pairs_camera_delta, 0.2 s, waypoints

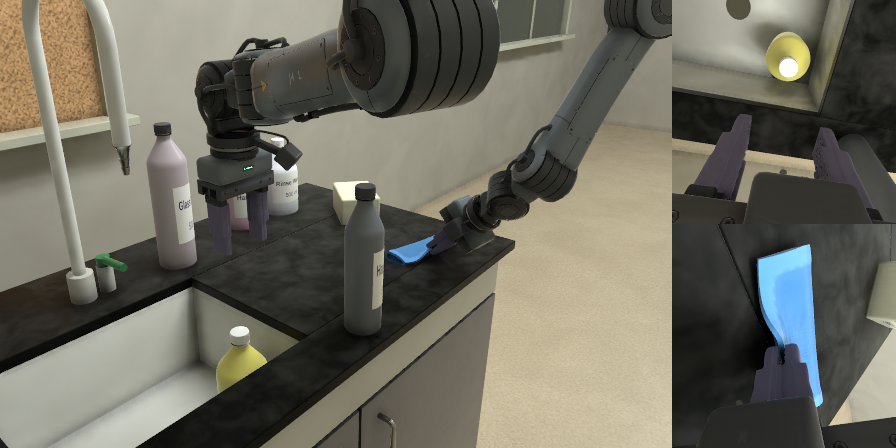R 202 44 1125, -46 45 77, -47 -86 22, 4. L -135 19 794, 0 92 39, 64 -30 71, 55. Base. Camera 503, 0 -92 -39

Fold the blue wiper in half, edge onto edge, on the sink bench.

R: position x=+0 y=+0 z=+0 grip=+14 | L: position x=+0 y=+0 z=+0 rotation rx=+0.0 ry=-0.1 rz=+0.1 | base forward=+0 left=+0 turn_left=+0.0
